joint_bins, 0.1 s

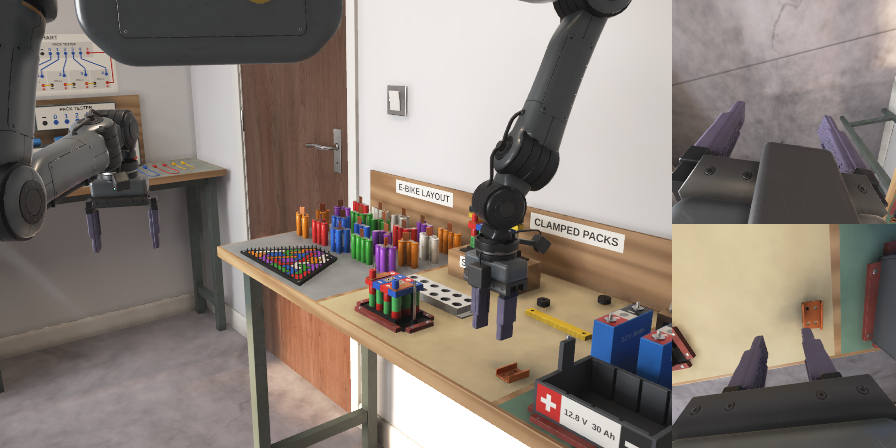R joints 15 85 -115 117 11 -31 -26, -6 -421 74, -1 0 -100, -93 -37 0, 44. L joints -27 7 -13 130 0 -102 15, 261 186 184, 0 0 -100, 0 -100 0, 94. Torso joints 721. Base. Camera -907 2 523, 95 -17 -27, -18 -98 -2

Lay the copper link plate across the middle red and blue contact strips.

132 121 116 118 137 132 132 119 128 128 128 128 128 128 128 255 128 128 128 128
